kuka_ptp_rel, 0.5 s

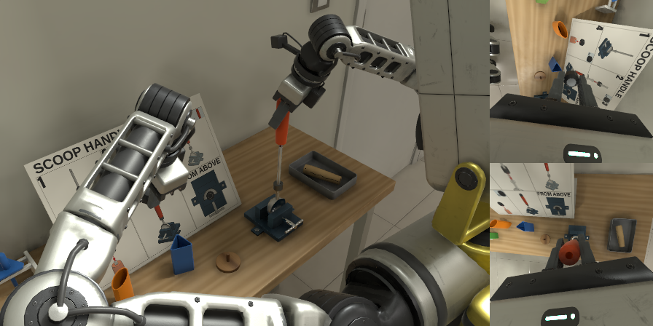R joints 100 21 -68 96 -98 98 48, 478 -21 299, 39 17 -91, 43 -90 1, 26. L joints 138 64 -113 116 -83 89 147, 428 292 282, 38 7 -92, 91 12 39, 26. Torso joints 379. Base. Camera -121 462 769, 66 -44 -61, -55 -83 0

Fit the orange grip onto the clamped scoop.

R: PTP_REL {A1 -1.01, A2 0.28, A3 -0.57, A4 0.97, A5 -0.81, A6 -0.77, A7 0.49}
R: GRIP(15.4)
L: GRIP(15.0)
